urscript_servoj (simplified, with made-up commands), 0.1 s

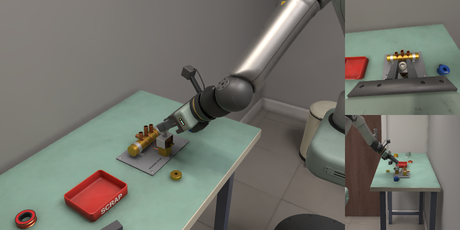R joints -57 32 8 103 -77 50 -60, 446 460 100, 78 0 -62, 0 -100 0, 21. Torso joints 449. Camera 37 1046 560, 47 -71 -52, -83 -55 0
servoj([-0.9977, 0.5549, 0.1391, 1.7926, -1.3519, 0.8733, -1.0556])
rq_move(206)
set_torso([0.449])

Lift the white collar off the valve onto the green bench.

servoj([-1.0202, 0.5303, 0.1513, 1.8178, -1.3367, 0.8997, -1.0449])
rq_move(219)
